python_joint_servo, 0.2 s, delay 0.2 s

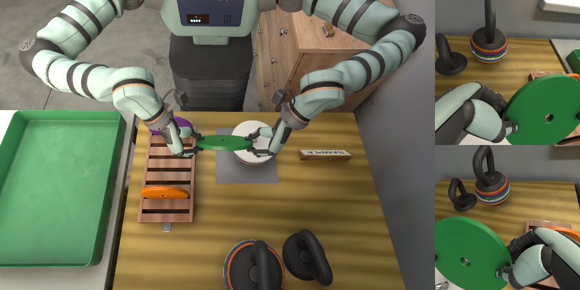R joints 84 53 -54 104 110 -84 124, 523 -22 198, -33 69 -65, 82 -13 -56, 3, tips 12 32 104, 20 47 105, 5 48 105. L joints 85 69 -62 108 116 -69 112, 523 96 199, -29 -73 -62, -82 -14 55, 3, tips 11 -34 103, 18 -49 105, 4 -50 105. Torso joints 179. Base. Camera 773 9 715, -42 2 -91, 0 100 2
right.servo_j([1.465, 0.920, -0.941, 1.809, 1.921, -1.461, 2.164])
right.gripper.move(0.003)
right.move_thumb(0.012, 0.032, 0.104)
right.move_index(0.020, 0.047, 0.105)
right.move_middle(0.005, 0.048, 0.105)
left.servo_j([1.490, 1.204, -1.078, 1.890, 2.022, -1.211, 1.947])
left.gripper.move(0.003)
left.move_thumb(0.011, -0.034, 0.103)
left.move_index(0.018, -0.049, 0.105)
left.move_middle(0.004, -0.050, 0.105)
torso.move(0.179)
base.move(0.000, 0.000, 0.000)

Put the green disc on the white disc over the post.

right.servo_j([1.562, 0.766, -1.051, 1.690, 2.135, -1.534, 2.330])
right.gripper.move(0.000)
right.move_thumb(0.019, 0.068, 0.081)
right.move_index(0.015, 0.026, 0.094)
right.move_middle(0.004, 0.028, 0.093)
left.servo_j([1.462, 1.316, -1.117, 1.836, 2.394, -1.415, 1.894])
left.gripper.move(0.000)
left.move_thumb(0.019, -0.070, 0.081)
left.move_index(0.016, -0.030, 0.095)
left.move_middle(0.004, -0.028, 0.093)
